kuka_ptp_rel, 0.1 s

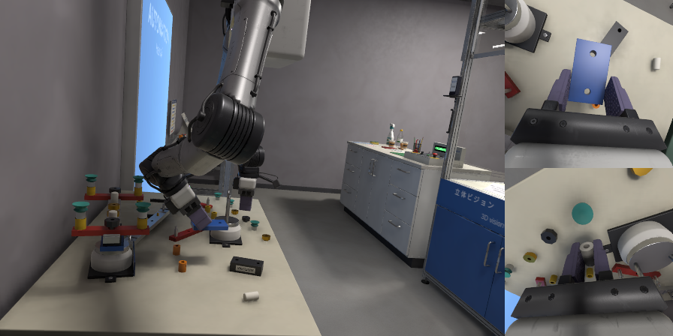R joints 11 36 -114 110 -4 -72 -60, -16 -152 82, 0 0 -100, 17 99 0, 17. L joints 8 36 -68 102 60 -85 68, 132 140 125, -63 -13 -77, -20 98 0, 52. Torso joints 692. Base. Camera 134 1086 439, -13 -98 -18, -99 11 10

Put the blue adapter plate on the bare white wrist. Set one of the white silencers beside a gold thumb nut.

R: PTP_REL {A1 -0.48, A2 3.08, A3 0.10, A4 -0.77, A5 -1.99, A6 3.66, A7 1.78}
R: GRIP(0.3)
L: PTP_REL {A1 -2.20, A2 -0.69, A3 1.93, A4 2.15, A5 -1.14, A6 2.52, A7 6.61}
L: GRIP(41.9)
